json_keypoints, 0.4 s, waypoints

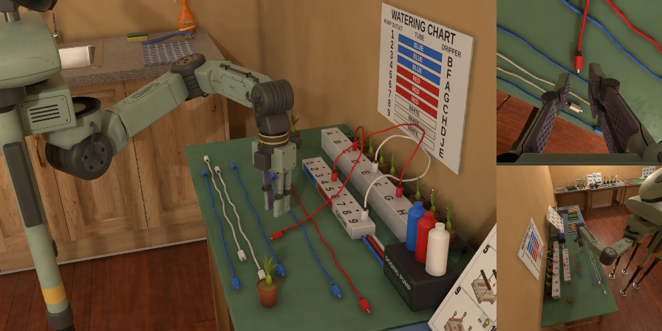R 597 -224 90, -3 -3 -100, 38 -92 1, 24. Base. Camera 133 -1215 720, 34 83 -44, 91 -41 -6
{"arm": {"points": [600.8, -220.4, 209.6, 588.4, -203.8, 89.5, 605.0, -244.1, 90.1]}, "base": [0.0, 0.0, 0.000]}

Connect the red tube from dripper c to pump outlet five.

{"arm": {"points": [614.9, -216.6, 135.8, 602.9, -197.8, 15.9, 618.4, -238.5, 15.9]}}
